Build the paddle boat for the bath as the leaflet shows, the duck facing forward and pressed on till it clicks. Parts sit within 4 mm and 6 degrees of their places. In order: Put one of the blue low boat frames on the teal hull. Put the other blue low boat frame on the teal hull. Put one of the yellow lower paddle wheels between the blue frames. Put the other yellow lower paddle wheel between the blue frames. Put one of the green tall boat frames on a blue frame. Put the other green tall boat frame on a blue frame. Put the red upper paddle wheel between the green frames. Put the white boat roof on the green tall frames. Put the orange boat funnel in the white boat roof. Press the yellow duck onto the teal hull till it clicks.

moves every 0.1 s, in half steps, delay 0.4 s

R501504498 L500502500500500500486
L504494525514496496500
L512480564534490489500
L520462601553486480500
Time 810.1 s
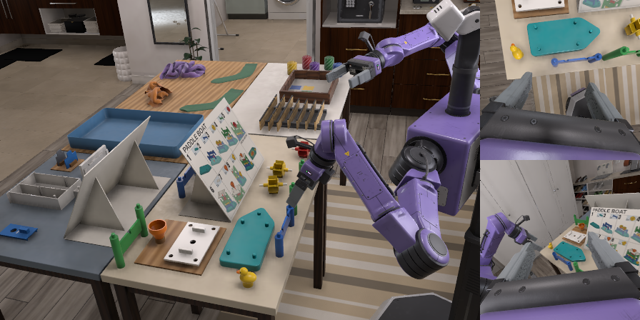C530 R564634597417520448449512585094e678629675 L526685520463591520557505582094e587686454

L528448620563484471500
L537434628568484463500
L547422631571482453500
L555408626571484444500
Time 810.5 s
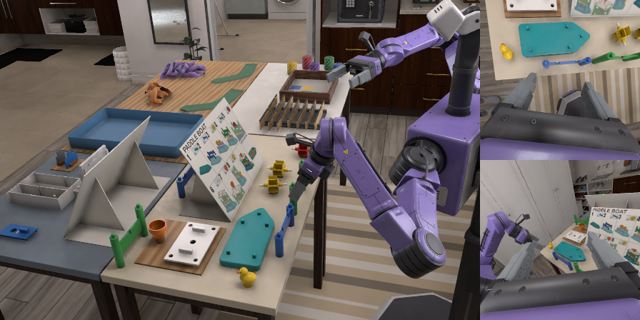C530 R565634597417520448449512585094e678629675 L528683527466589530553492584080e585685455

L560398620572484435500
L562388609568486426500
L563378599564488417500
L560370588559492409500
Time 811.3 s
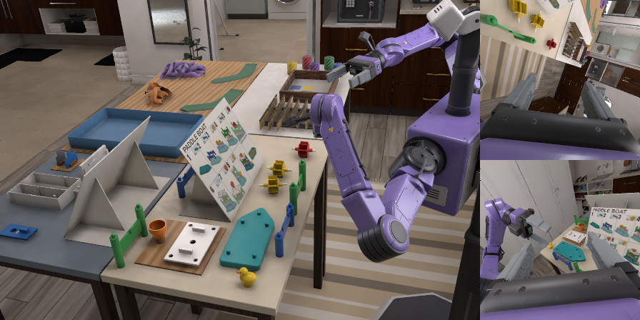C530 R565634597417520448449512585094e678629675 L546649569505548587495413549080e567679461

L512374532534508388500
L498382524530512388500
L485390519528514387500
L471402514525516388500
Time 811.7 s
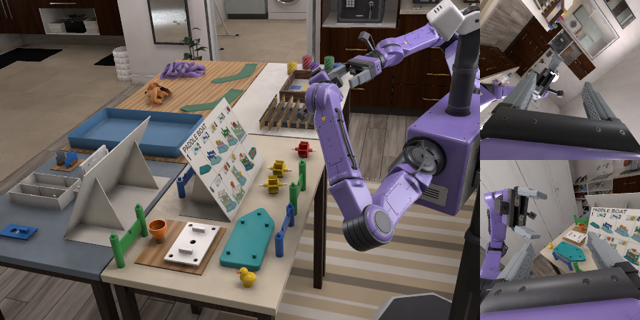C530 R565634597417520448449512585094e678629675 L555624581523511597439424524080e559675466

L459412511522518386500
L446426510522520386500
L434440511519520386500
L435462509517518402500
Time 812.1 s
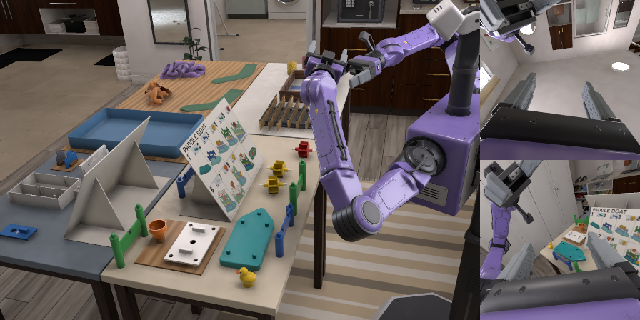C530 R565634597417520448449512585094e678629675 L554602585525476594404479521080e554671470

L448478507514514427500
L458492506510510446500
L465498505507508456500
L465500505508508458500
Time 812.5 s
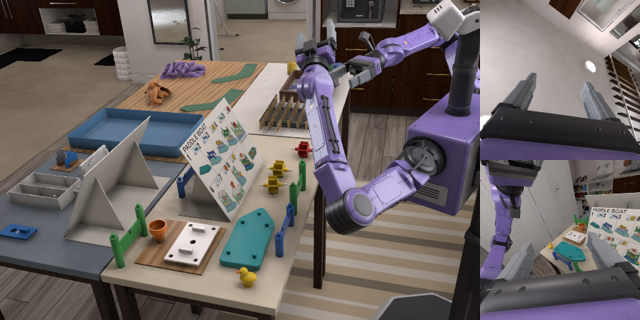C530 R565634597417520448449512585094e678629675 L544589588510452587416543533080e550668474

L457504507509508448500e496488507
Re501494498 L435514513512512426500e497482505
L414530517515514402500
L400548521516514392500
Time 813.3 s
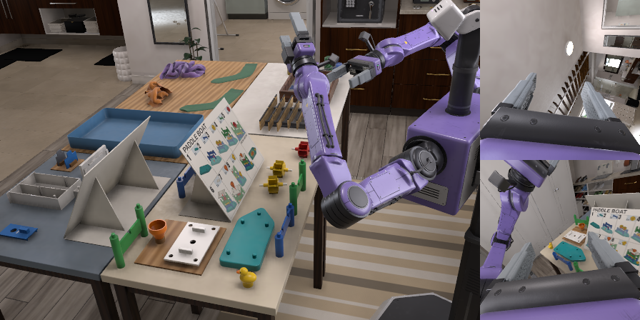C530 R565634597417519448449512585094e678628675 L525588591477445581480584551080e548665476

L423634514522494386500
L434650511521488387500
L444658505520482389500
L457666498518474393500
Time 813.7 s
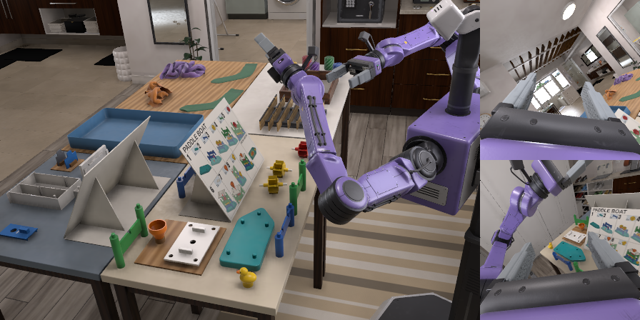C530 R564634597417520448449512585094e678628675 L507603595448464577541569560080e547663478

L471668490517468399500
L485670482515462402500
L496668475512456407500
L508666466510450411500
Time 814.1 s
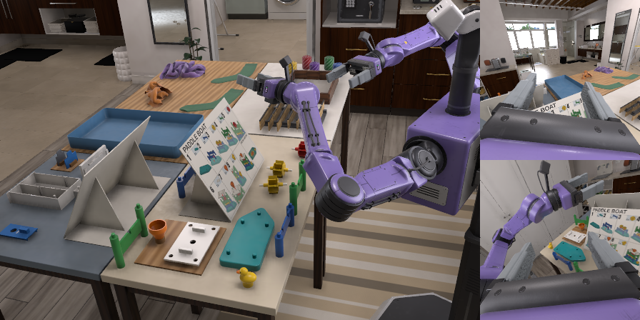C530 R564634597417520448449512585094e678628675 L494630596428499570568519571080e545663480

L521664459508444414500
L533658450503436419500
L545654441498430423500
L557644433492422429500
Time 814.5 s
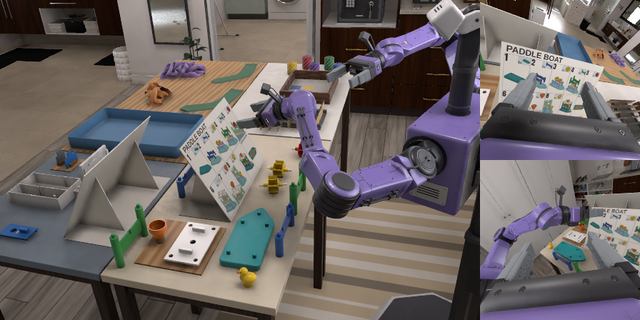C530 R565634597417520448449512585094e678628675 L492661593425540553546474585080e544662483

L566636425487416435500
L574620416480408442500
L578602409472404452500
L573576408467406465500
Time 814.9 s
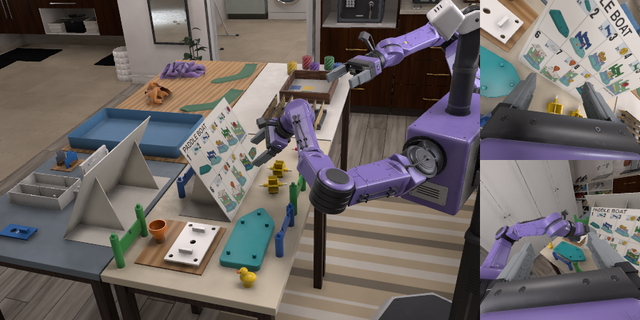C530 R565634597417520448449512585094e678628675 L498689583439575526491461592080e542661486

L562550409461414480500
L544520403452420500500
L527498412450434511500
L513492445466460511500
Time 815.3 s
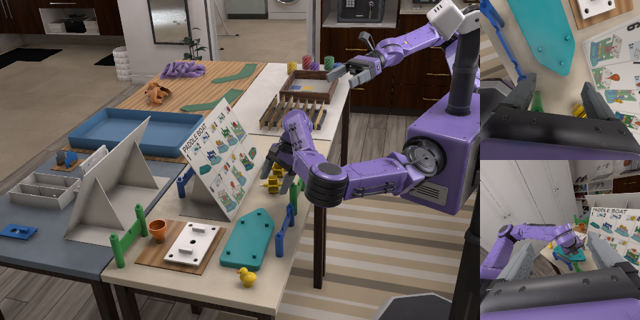C530 R564634597417520448449512585094e678628675 L511711567465593486432485571080e539660491

hold
hold
hold
hold
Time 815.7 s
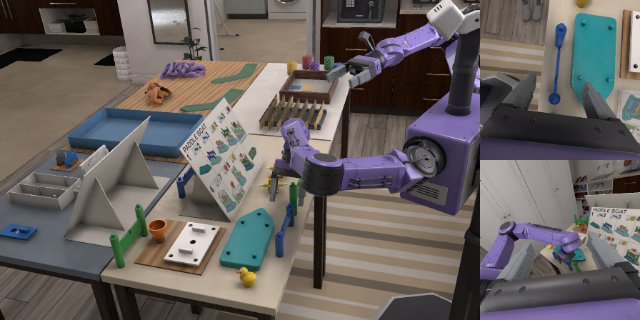C530 R564634597417520448449512585094e678628675 L519714551482584449406500533080e537656496

hold
L500502500
L500504500
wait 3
L493512480500500500460
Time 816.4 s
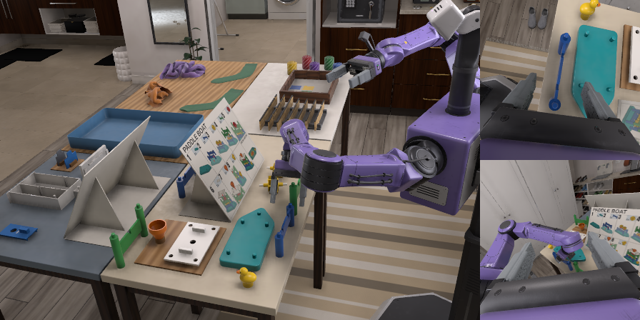C530 R565634597417520448449512585094e678628675 L519713550483582445405500530080e537654498

L486522460500500500460
L482542443500500500460
L483556444500502500488
L489556464
L495544485
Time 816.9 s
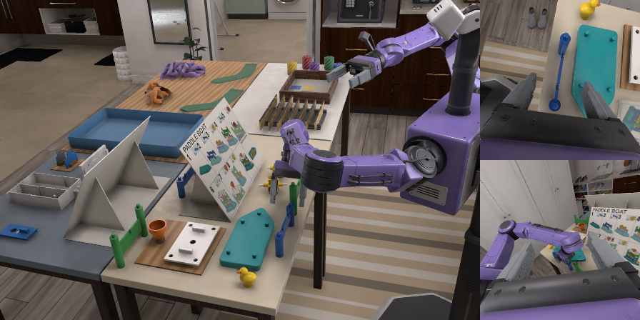C530 R565634597417519448449512585094e678628675 L519714549483582445405500530079e537655497

L498526499
hold
L500504500
L501502498500500500464
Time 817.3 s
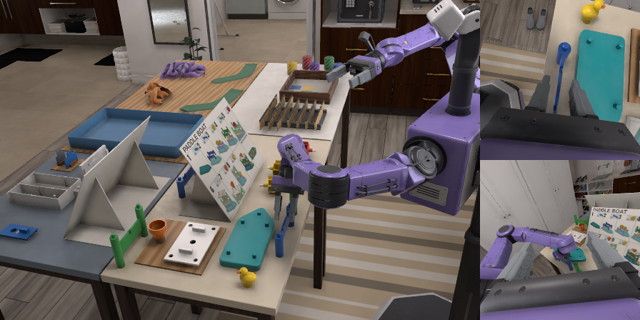C530 R564634596417520448449512585094e678628675 L516722539482582446405500531036e540661489

hold
hold
hold
hold
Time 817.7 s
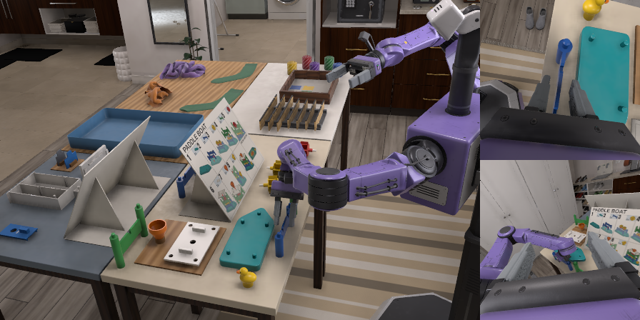C530 R565634597417520448449512585094e678628675 L515725539482582445405500531036e540662489

hold
L499486502
L492468498500498500500
L464448486
L434438474500496500500
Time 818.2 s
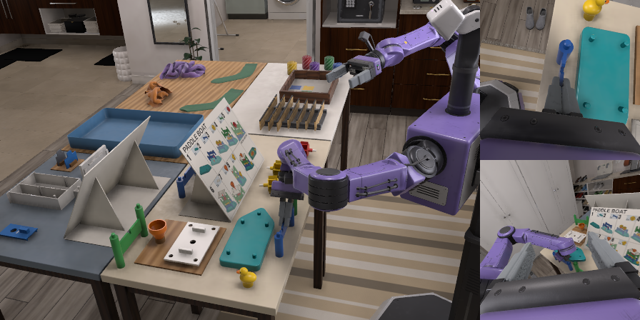C530 R564634597417520448449512585094e678628675 L516725539482582445405500531005e540662489

L416444466
L414458465
L434482474497498501500
L459502483
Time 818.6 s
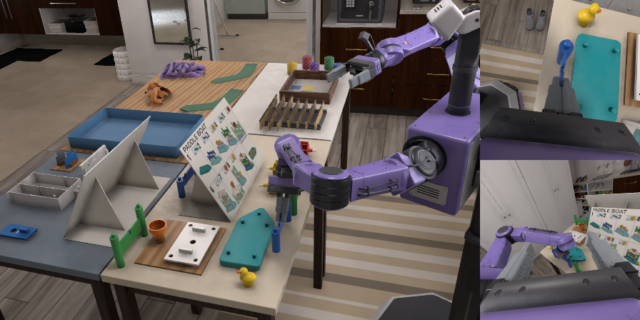C530 R565634597417519448449512585094e678628675 L512719537483582446405500530005e541661487

L481510494
L492508498
L498504499502500501500
hold
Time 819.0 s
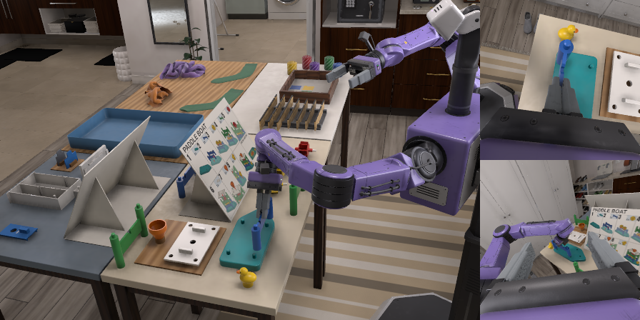C530 R564634597417520448449512585094e678628675 L498712532484582445404501528005e542658486

hold
hold
L499506502
L500512500
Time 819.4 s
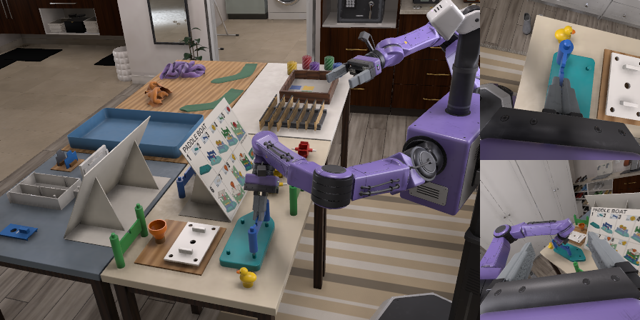C530 R564634597417520448449512585094e678628675 L496713531484582445404500528005e542659486

L500516500
L502516501
L502516501
L500514500
L500514500
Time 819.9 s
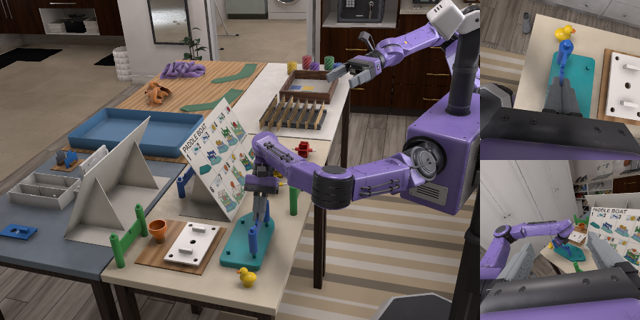C530 R565634597417520448449512585094e678628675 L496714531484582445404500528005e542659486

L500514500
L500514500
L499514502
L499514502
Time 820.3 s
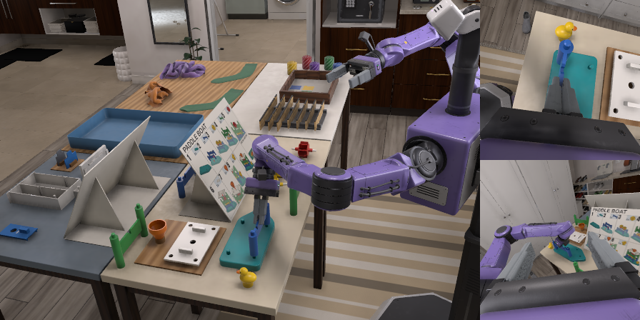C530 R565634597417520448449512585094e678628675 L496716531484582445404500528005e542660486

L499514502
L500512500
L500510500
hold
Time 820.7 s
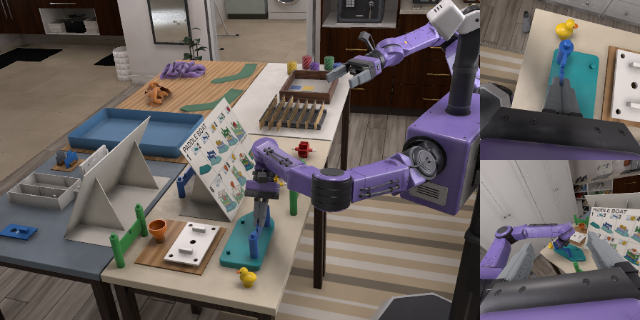C530 R565634597417520448449512585094e678628675 L497718531484582445404500528005e541661486

hold
hold
L499506502500500500500
L499504502500500500517
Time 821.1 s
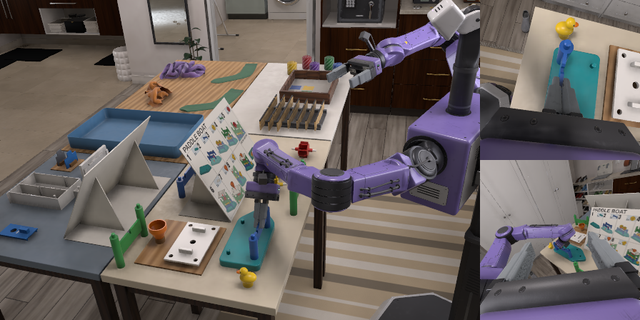C530 R565634597417519448449512585094e678628675 L497719531483582445404499528005e541661487

hold
hold
hold
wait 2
L500502500
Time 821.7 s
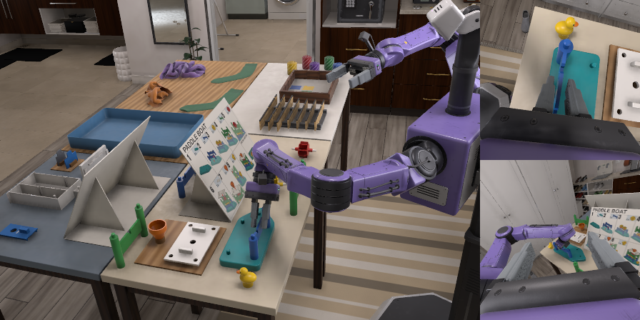C530 R564634597417520448449512585094e678628675 L496720531483582445404499528022e541661487

hold
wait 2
L500490500
L500476500
L499454502
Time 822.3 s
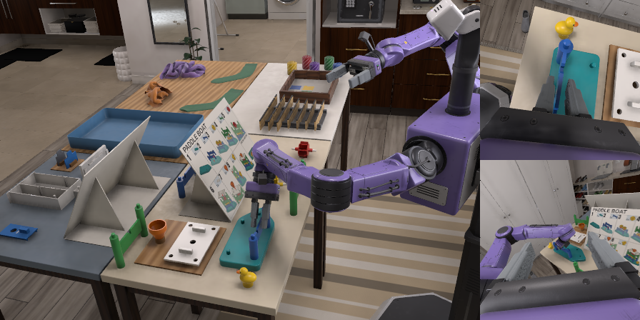C530 R564634597417520448449512585094e678628675 L496720531483582445404499528022e541661487

L499436502500500500540
L499428502500500500540
L500432500500500500540
L502448501500500500518
L502466501
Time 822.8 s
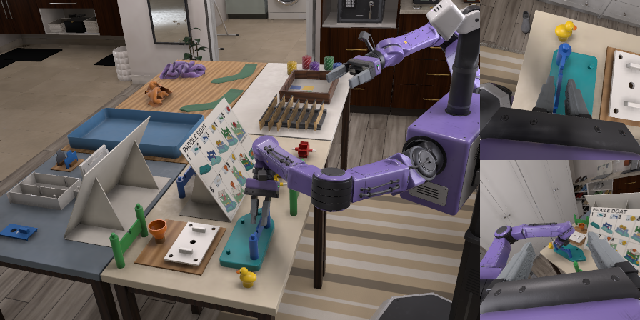C530 R564634597417520448449512585094e678628675 L496715531483582445404499528022e542660486

L500484500
hold
hold
hold
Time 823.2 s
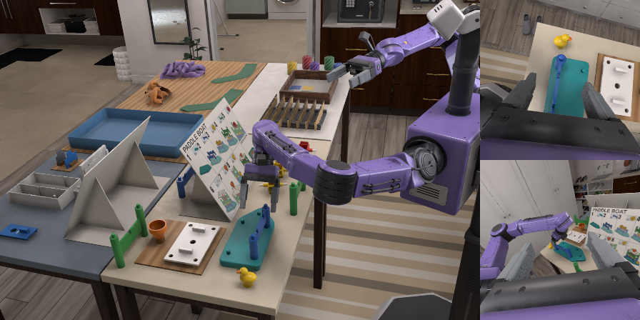C530 R565634597417519448449512585094e678628675 L496703531483582446404499529080e543655486

hold
hold
B502500503
B508500511
L499502502 B517500524
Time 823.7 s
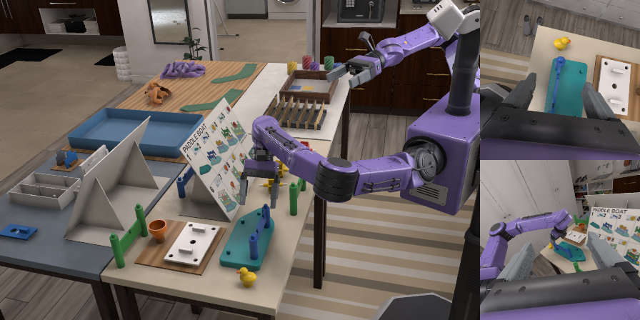C530 R564634597417520448449512585094e678628675 L496700531483582446404499528080e544654486

B527501537
R491506499 L495506501 B535502549
B542502558
L498504496 B548503565
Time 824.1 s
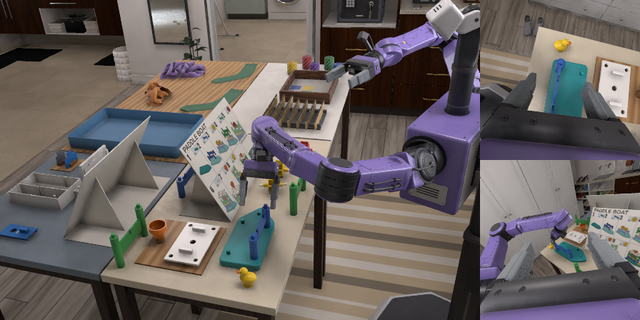C530 R563634596418519446448511584094e676628676 L496700529484582445404499526080e544654486

B553503572
B555504576
L498506499 B556504577
L499504497500498500500 B556504577
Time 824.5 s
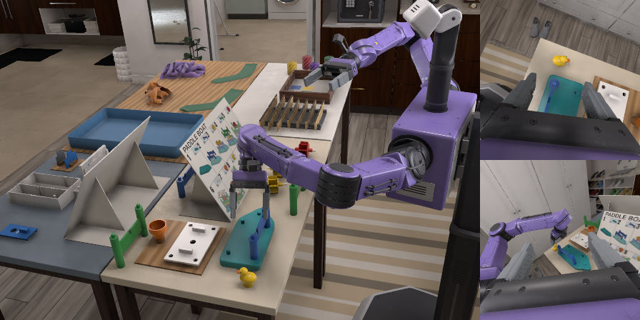C530 R545634591427520435435512575094e648628686 L489700514493582444401499512080e544654479

B554504573
B550503569
L502502501 B545503561
B539502553
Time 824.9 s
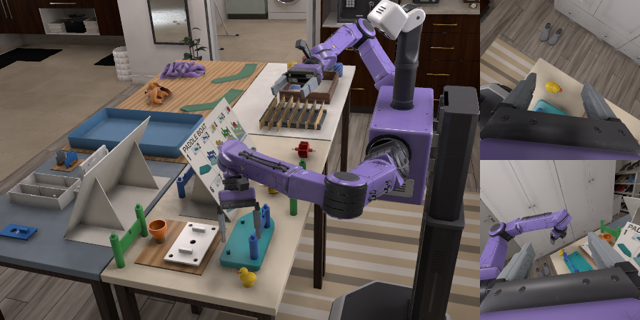C530 R521634579444520420420512559094e601628694 L485700491506582443401499489080e545654469

B532502543
L502500501 B523501531
L501500503 B514501518
hold
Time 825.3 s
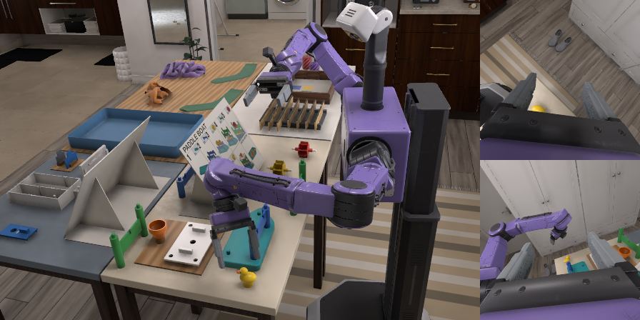C530 R503634563461520410410512541094e557628693 L485700470518582446405499468080e549654461

R507502504 L501500505
hold
L500502500500502500500
hold
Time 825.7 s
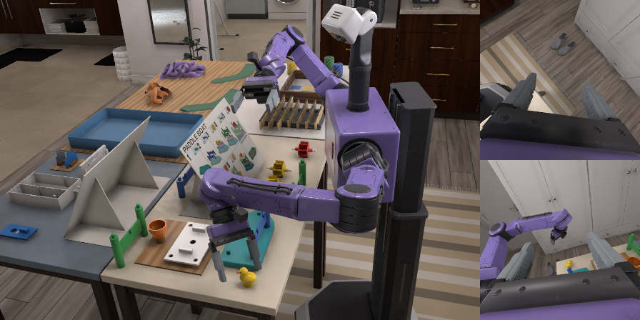C530 R496634556468520407407512534094e536628688 L485701462522582447408499461080e550654457

L498504499
hold
hold
hold
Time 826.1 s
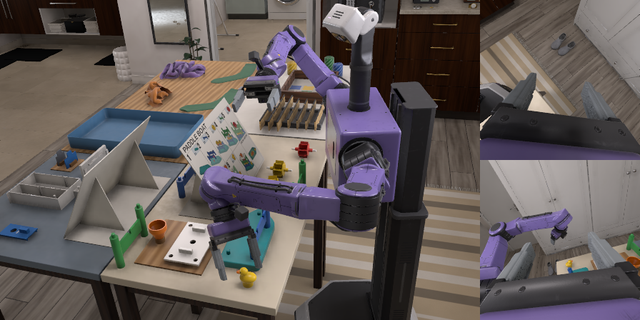C530 R497634557468520407407512534094e536628689 L485700463521582447408499461080e550653458

hold
R499504518500502500486 B500500500
R498504540503504499500
R493502577505510499500
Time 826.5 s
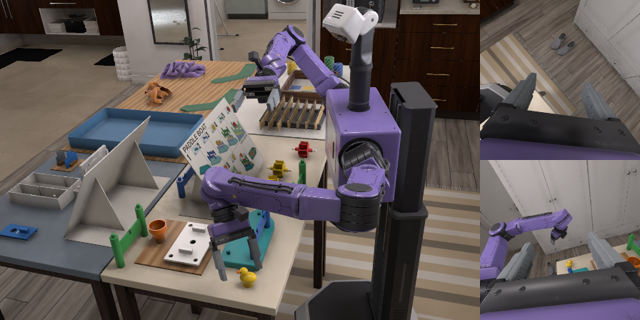C530 R497634557468519407407512534094e536628689 L485700463521582447408499462080e550654457

R488502606511516497500
R484502629514522496500
R481502641517524494500
R481502646518528492500
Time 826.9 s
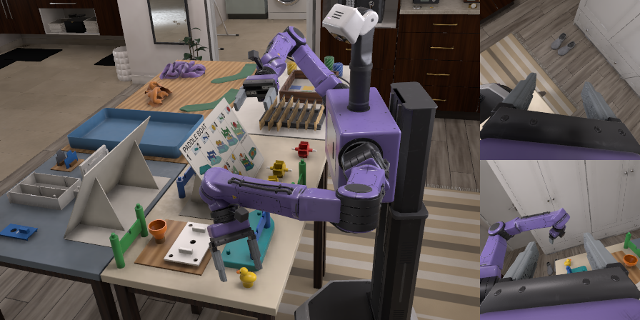C530 R496634561467521408407512536080e537630691 L485700462521582447408499462080e550654458

R482502649519530490500
R481504650519534490500
R480504652520536489500
R480504652521538487500
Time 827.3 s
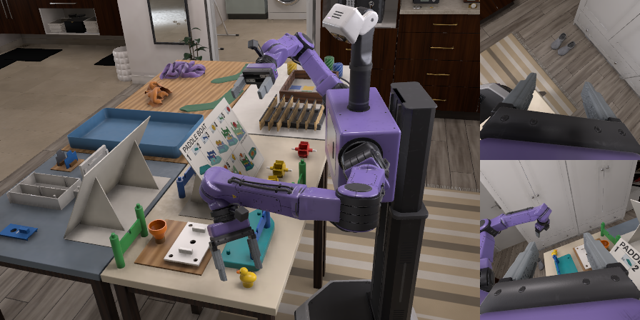C530 R493634585455529415414510549080e546640705 L485700463521582447408499462080e550654457

R481502653522538485500
R481502653522540482500
R480502655520540481500
R482502656518540480500
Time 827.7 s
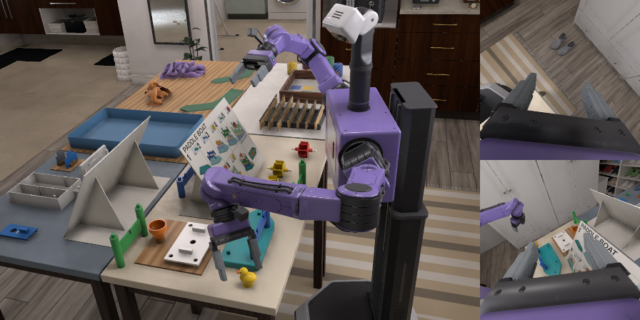C530 R490634612441541430426509567080e559650714 L485700463521582447408499462080e550654457

R482502656516540479500
R485502655516540479500
R485502655515538478500
R486502653514536480500
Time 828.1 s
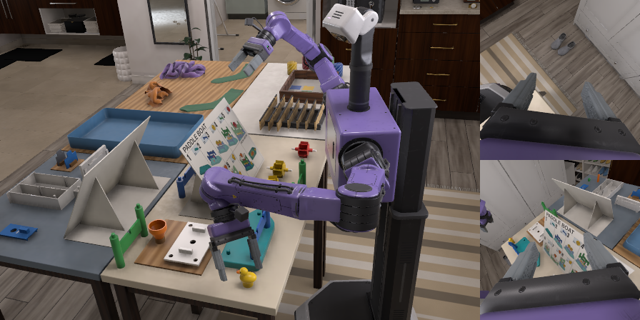C530 R486635640432555451445506583080e567656718 L485700463521582447408499462080e550654457

R486504653512534479500
R486508653511532481500e489498498
R488512650508530482500
R488520634506526485500
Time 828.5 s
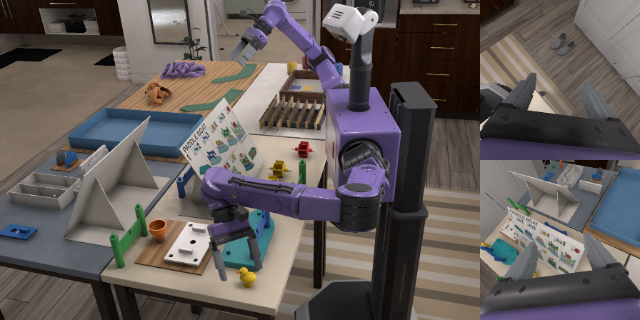C530 R484635668431567473467504594080e569659718 L485700463521582447408499462080e550654457

R491526612506520490500
R495530578504514493500
R496530546503510495500
R497522521
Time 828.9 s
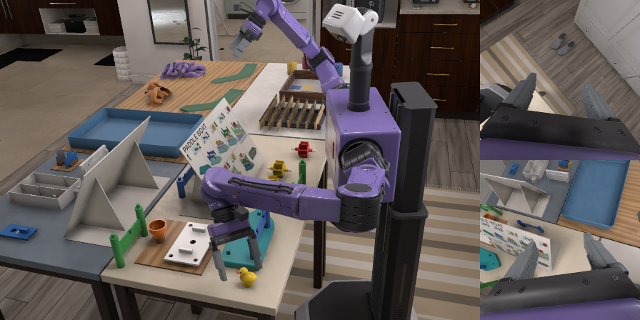C530 R482636695436576489485502599080e569660719 L485700463521582447408499462080e550654458

R498512508
hold
hold
hold
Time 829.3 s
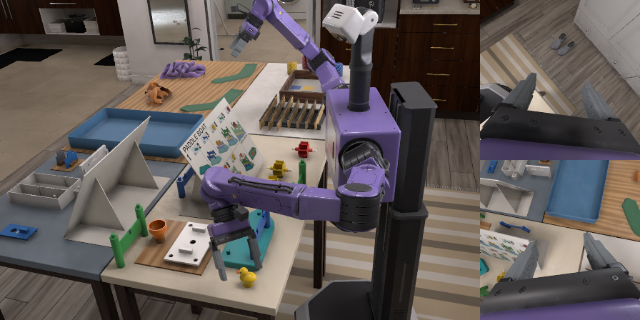C530 R481641709439579495493501600080e570662719 L485700463521582447408499462080e550654458

hold
hold
R500504500
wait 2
R500500500 L500500500
R500490500e498484499 L500492500e499484502
R501476498e498470499 L500478500e499470502
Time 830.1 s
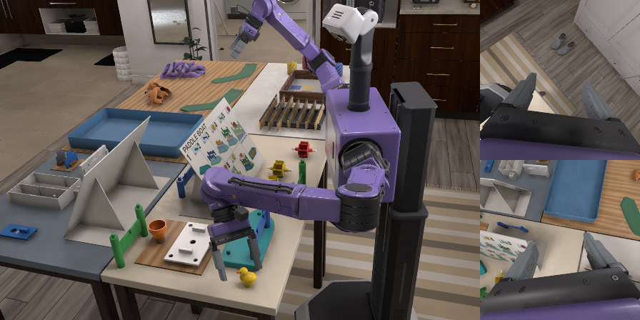C530 R480642709439579496493500600080e570662719 L485700463521582447408499462080e550654458

R501464498e498456499 L500464500e499454502
R500454500e497446498 L500452500e501446503
R500444500e495440497 L500444500e501442503
R500444500e495438497 L500444500e501442503
R500448500e497442498 L500448500e501442503
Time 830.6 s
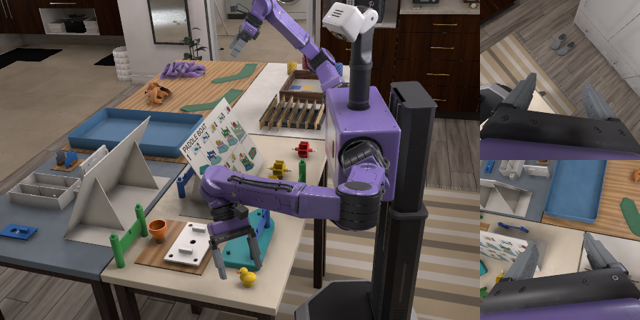C530 R480640709439579496493500600080e570660719 L485698463521582447408499462080e550652458

R500456500e498448499 L500456500e499446502
R500452500e498446499 L500454500e499446502
R500452500e498444499 L500452500e499446502
R500452500e498444499 L500452500e501444503
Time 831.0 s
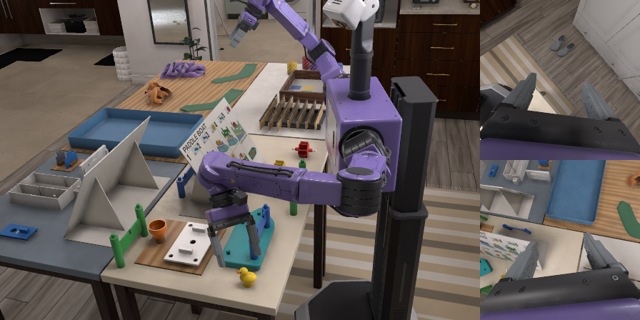C530 R480630709439579496493500600080e569651719 L485688463521582447408499462080e550642458

R500458500e498448499 L500456500e499448502
R500454500e498448499 L500454500e499446502
R500452500e498446499 L499454502e499446502
R500452500e498446499 L499454502e499444502
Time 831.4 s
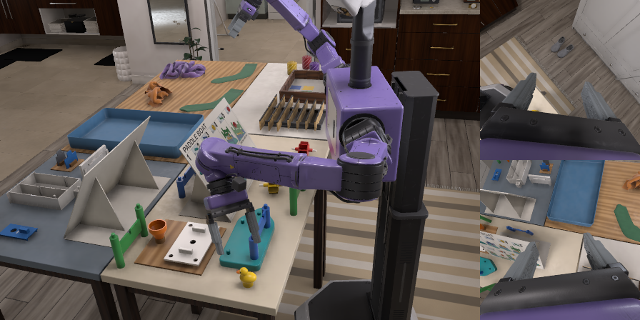C530 R480620709439579496493500600080e569641719 L485679463521582447408499462080e550633458

R500454500e498444499 L500454500e499444502
R500454500e498446499 L500452500e500444500
R500460500e502448501 L500458500e500448500
R501472498e502460501 L500470500e500458500
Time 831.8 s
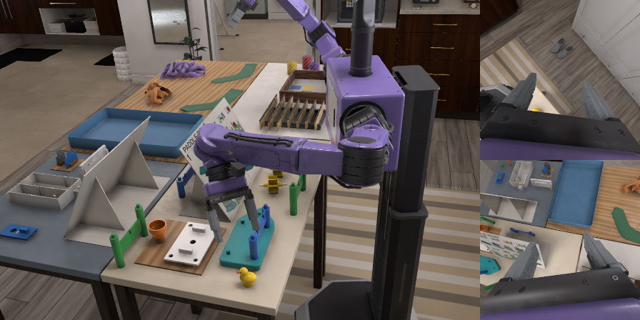C530 R480611709439579496493500600080e569633719 L485670463521582447408499462080e550624458

R501486498e500476500
R500496500e498488499
hold
hold
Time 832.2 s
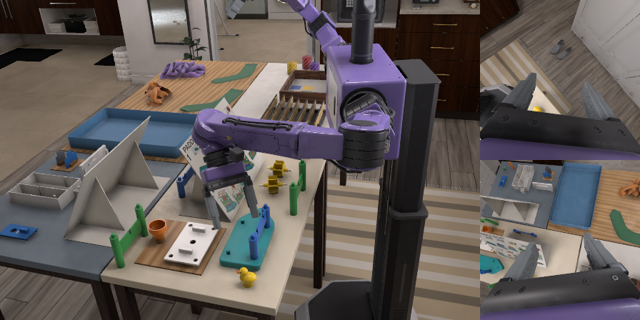C530 R480603709439579496494500600080e569624719 L485661463521582447408499462080e550615458

hold
hold
B500500503
B500500514
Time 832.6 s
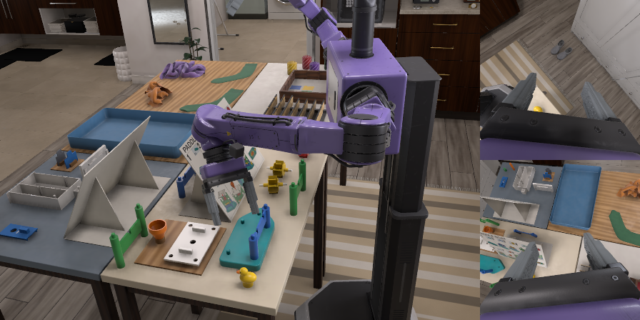C530 R480601709439579496494500600080e570621719 L485659463521582447408499462080e550613457

B500500532
R498502496 L500502496 B500500549
R498500492 L501504494 B500500560
B500500564
B500500561
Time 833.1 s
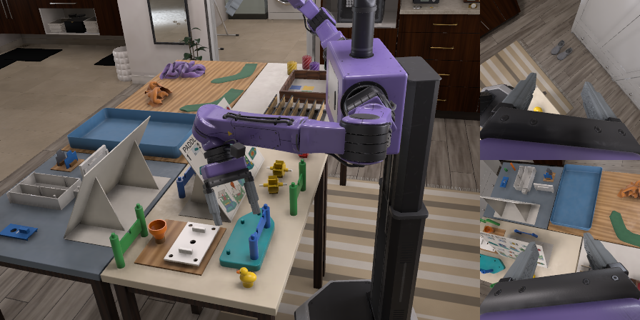C530 R479601708439579495492500600080e568621719 L487659461522582447408499460080e552612457

B500500551
B500500536
B500500517
R501504505 L498500503 B507500504
